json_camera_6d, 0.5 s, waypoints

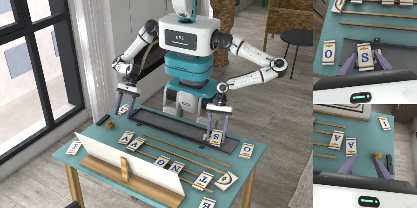R -191 59 1979, -27 96 3, -84 -25 48, 70. L 311 170 1859, -10 99 11, -95 -13 27, 70. Base. Camera 1168, -4 -85 -52
{"right": {"position": [-0.191, 0.059, 1.979], "rotation": [-0.468, -0.101, -0.878, -0.842, -0.252, 0.478], "gripper": 0.070}, "left": {"position": [0.311, 0.170, 1.859], "rotation": [-0.284, 0.073, -0.956, -0.953, -0.128, 0.273], "gripper": 0.070}, "base": [0.000, 0.000, 0.000]}

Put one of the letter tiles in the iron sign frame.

{"right": {"position": [-0.191, 0.059, 1.979], "rotation": [-0.468, -0.101, -0.878, -0.842, -0.252, 0.478], "gripper": 0.070}, "left": {"position": [0.312, 0.171, 1.860], "rotation": [-0.284, 0.072, -0.956, -0.953, -0.128, 0.274], "gripper": 0.045}, "base": [0.000, 0.000, 0.000]}
